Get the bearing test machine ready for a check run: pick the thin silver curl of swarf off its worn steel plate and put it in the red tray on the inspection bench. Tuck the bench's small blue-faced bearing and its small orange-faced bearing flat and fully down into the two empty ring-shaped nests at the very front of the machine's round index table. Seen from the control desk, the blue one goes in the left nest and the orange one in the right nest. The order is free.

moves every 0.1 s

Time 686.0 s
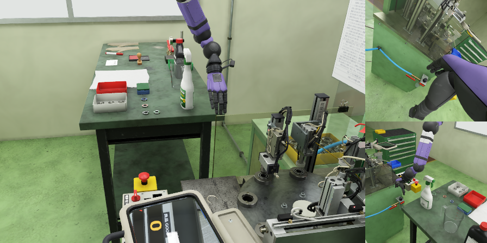C527 R538630543504600501511500401093t515490622i521603619m504605623r487605619l472601598e491510565

hold
Rm500499500
Ri498500500m500485501r500493502l500498501
Ri496500500m500461494r500464501l501481507
Ri495500500m501442477r501442485l504457503
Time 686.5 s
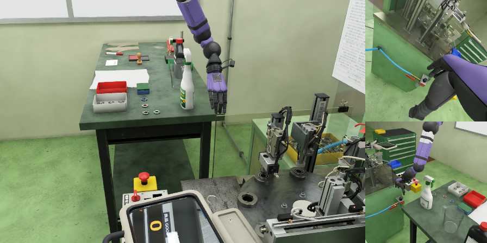C527 R538630543504600501511500401086t515490622i519603619m504579622r487584623l472591603e491510565

Rm502448466r503438464l509439482
Rm502469470r504460461l509451468
Ri499500500r503483471
Rm501497493r501497489l503492483
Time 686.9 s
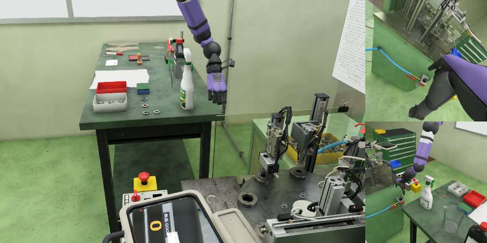C527 R538630543504600501511500401065t515490622i516603619m506537589r491532582l480534575e491510565

Rt500501500i500499500r500499495
R500499496500502501500t500509500i499492502r500499497l501499497
R499498491499505503500t500512500i499490503
R497496484498509506500t500511500i500490503l501500499
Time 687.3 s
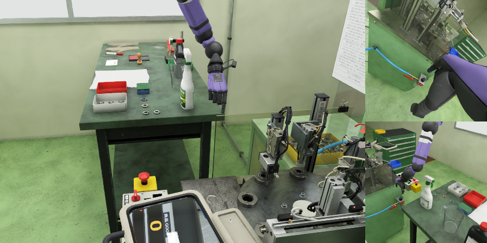C527 R538629540501600500506500400052t515499622i515595621m506537587r491531579l481532571e492510564

R493495479498512508500t500509497i500490498
R490493472498514509500t500511489i501486486
R487491467497516509500t500510487i501488484
R482490463496516508500t501510487i501491486
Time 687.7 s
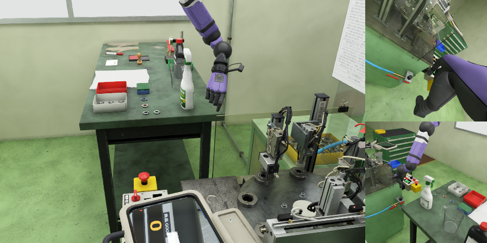C527 R533626528488599497485496401031t515512611i516580609m506537587r491531579l482532571e493514557

R475490461495515507500t501505496i500500499
R472490461493513506500t500507497i500495499m500499498r500499497l501500499
R469492461491511506500t500504498i500497499m500499500r500500499l501500500
R466493463489509505500t500505498i501495498m500499499r500500498l501500499
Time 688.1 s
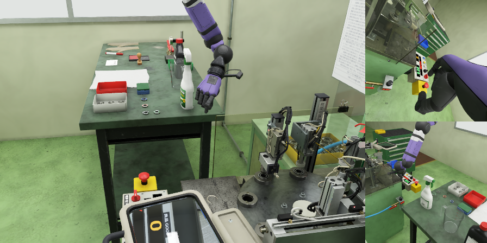C527 R522623513479597492469485406022t516519607i516576607m506536586r491531578l482532570e496512550

R465494464488507504500t501511497i502490496m500499496r500499496l501500497
R463494466488504503500t500501499i500497498m500501500r500501500l500500501
R461495466487501502500t500498499i499502499r500500501
R461495468487498501500t500495500i499506501l500501502
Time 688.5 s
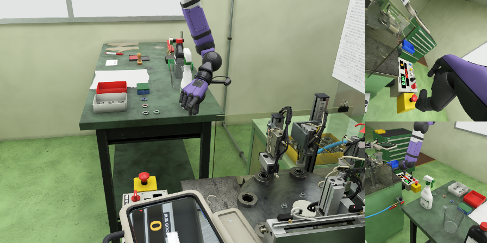C527 R504620495474593474464466413018t516522605i517573605m507536586r491531578l482532570e497512546

R460495468487496500500l500501501
R460494471489492499500
R458495474491489498500
R458495479493486497500
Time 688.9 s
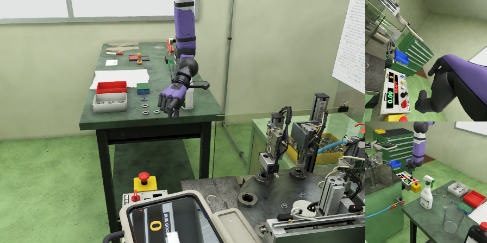C527 R487618483481588458474454415020t516521605i517575605m507537586r491531578l481533570e497512546

R458494485497485497500
R460494491500484496500
R464494495501483495500
R466494498501482496500
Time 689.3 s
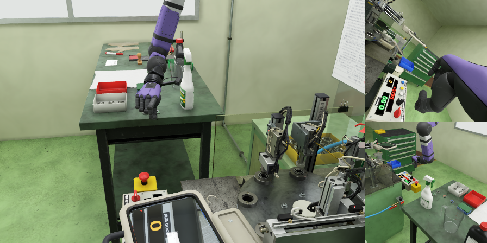C527 R471615479497589454493454411020t516521605i517575605m507537586r491531578l481533570e494515551

R470493499501482496500
R474493499501483496500
R478493499501483497500
R483494499501485498500
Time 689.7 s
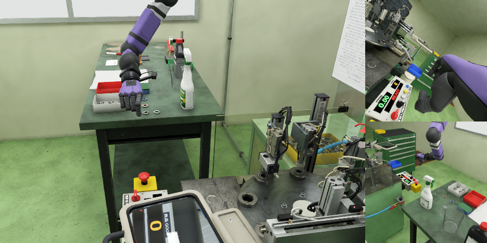C527 R462613479511589457511455411020t516521605i517575605m507537586r491531578l481533570e482524562

R488495498501489498500
R495496498501494498500
hold
hold
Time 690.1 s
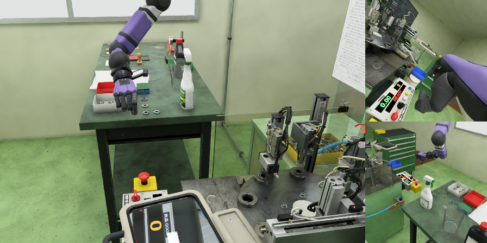C527 R459611479518590459519456412020t516521605i517575605m507537586r491531578l481533570e474529567

hold
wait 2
R499501500500499500500
R498503501500498501500
R496505501501497501500
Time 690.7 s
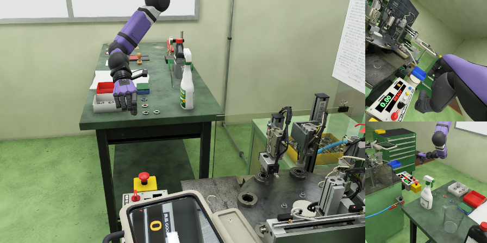C527 R458612479518590459521456412020t516521605i517575605m507537586r491531578l481533570e473529568

R495506500502496501500
R492507499503495502500
R492508500503494502500
R491509498503494502500
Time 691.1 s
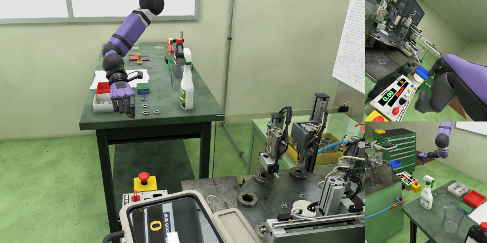C527 R455615479519591464528460413020t516521605i517575605m507537586r491531578l481533570e466533570

R490510496503493502500
R490510493503492503500
R489509492504491503500e467516501
R491508488504492503500e466516498
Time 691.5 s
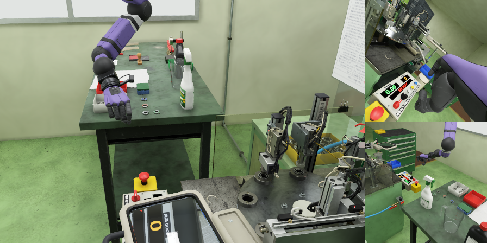C527 R451619477519594471539466415020t516521605i517575605m507537586r491531578l481533570e453540572

R491507484503491504500
R494505481503491504500
R497503477503491504500
R501501475503491504500
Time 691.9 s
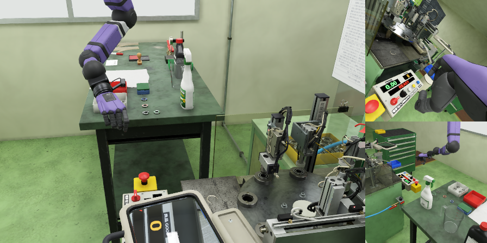C527 R448622469517596478552472419020t516521605i517575605m507537586r491531578l481533570e438547568

R505498471502491504500
R510496470502492504500
R516493469501492503500
R522490469501492503500
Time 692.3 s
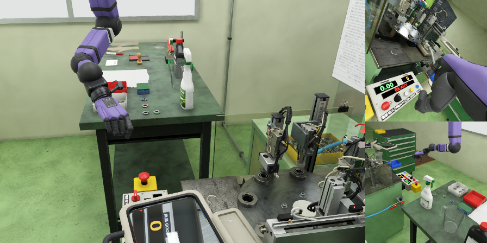C527 R452621457514598483563478426020t516521605i517575605m507537586r491531578l481533570e424553558

R527488469501492503500
R532485471500493502500
R537483474500494501500
R541482478500494500500
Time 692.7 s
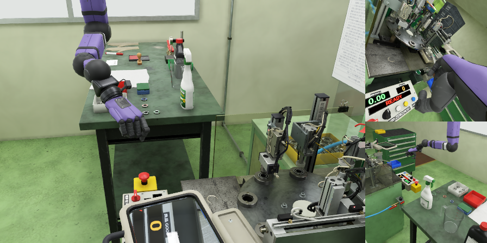C527 R465615444512598485571481432020t516521605i517575605m507537586r491531578l481533570e417556544

R544480480500494500500
R545479485500494500500
R546478489500495500500
R545479493500495499500
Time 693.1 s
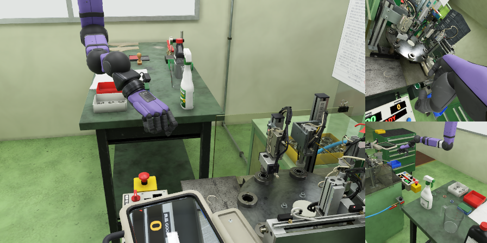C527 R484606437513598486577481439020t516521605i517575605m507537586r491531578l481533570e418557531

R544479496500495499500
R541480499500496499500
R538481502500497498500
R534483504501497498500
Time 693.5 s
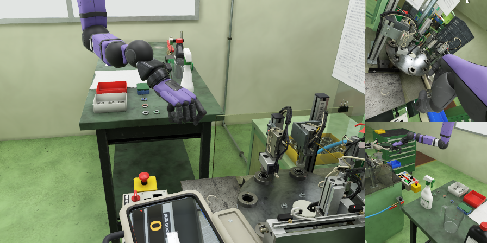C527 R502597436515598487580480443020t516521605i517575605m507537586r491531578l481533570e423557522

R530485504501497499500
R525488504500498499500
R519491505500498499500
R513493503
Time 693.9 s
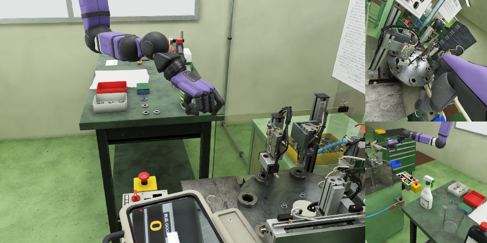C527 R513592438517598488582479446020t516521605i517575605m507537586r491531578l481533570e427556517

R507496501
hold
R500500501
hold
R500500500
hold
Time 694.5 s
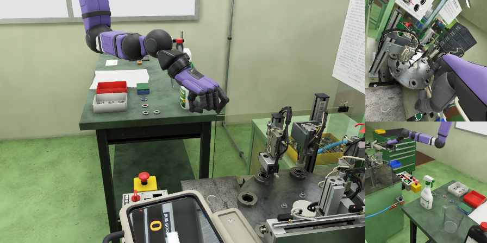C527 R515591439517598488582479446020t516521605i517575605m507537586r491531578l481533570e427556517

R500503500
R500508500e500508499
R500513500e500515499
R500518500e500520499
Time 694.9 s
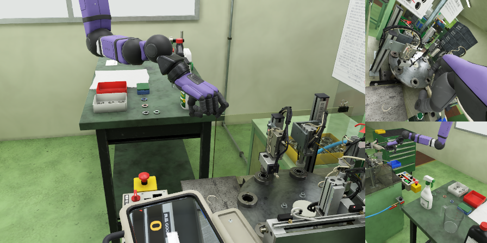C527 R515595439517598488582479446020t516521605i517575605m507537586r491531578l481533570e427559517

R500522500e500521500
R500527500e500522501
R500526500e500521500
R500522500e500521500
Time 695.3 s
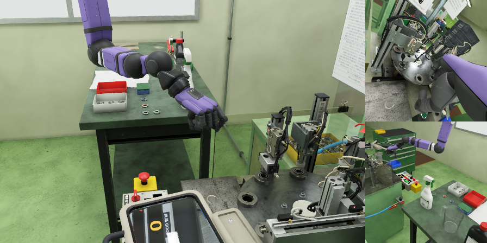C527 R515606439517598488582479446020t516521605i517575605m507537586r491531578l481533570e427568517

R500521500e500521500
R500521500e500521500
R500520500e500521500
R500520500e500521500
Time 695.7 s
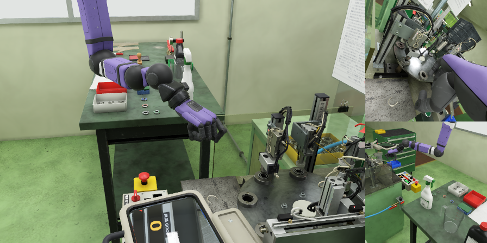C527 R515615439517598488582479446020t516521605i517575605m507537586r491531578l481533570e427577517

R500520500e500521500
R500521500e500521500
R500521500e500521500
R500521500e500521500
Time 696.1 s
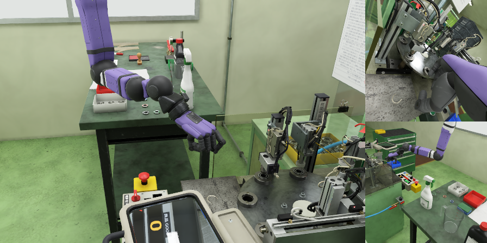C527 R515624439517598488582479446020t516521605i517575605m507537586r491531578l481533570e427586517

R500521500e500521500
R500520500e500521500
R500520500e500521500
R500521500e500521500
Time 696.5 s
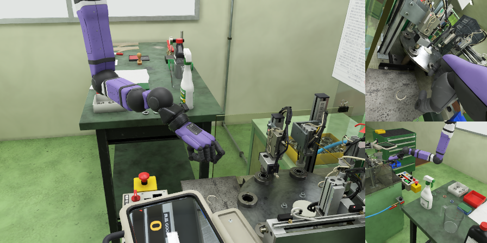C527 R515633439517598488582479446020t516521605i517575605m507537586r491531578l481533570e427595517

R500521500e500521500
R500520500e500521500
R500518500e500521499
R500513500e501520499
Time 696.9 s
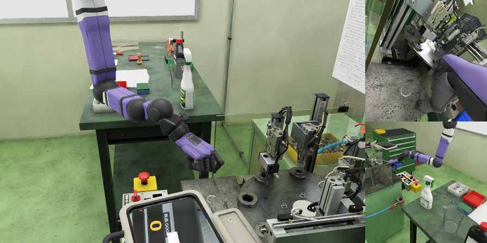C527 R515641439517598488582479446020t516521605i517575605m507537586r491531578l481533570e427604517

R500508500e500512499
hold
hold
hold
hold
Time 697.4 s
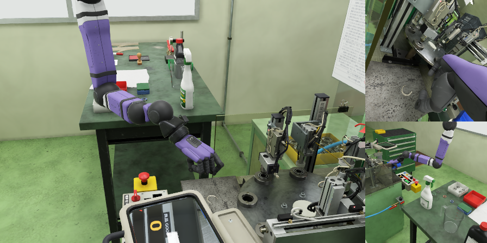C527 R515642439517598488582479446020t516521605i517575605m507537586r491531578l481533570e427607517

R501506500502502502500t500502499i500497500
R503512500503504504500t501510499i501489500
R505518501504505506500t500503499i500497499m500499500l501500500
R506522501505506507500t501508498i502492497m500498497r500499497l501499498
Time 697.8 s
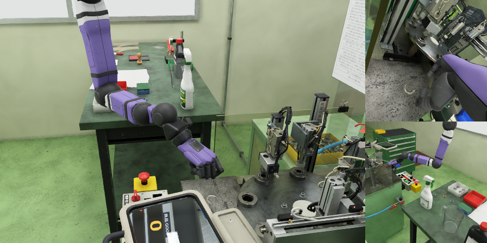C527 R515646439513599491580484443013t517525604i517569605m507537586r491531578l481533570e429607516

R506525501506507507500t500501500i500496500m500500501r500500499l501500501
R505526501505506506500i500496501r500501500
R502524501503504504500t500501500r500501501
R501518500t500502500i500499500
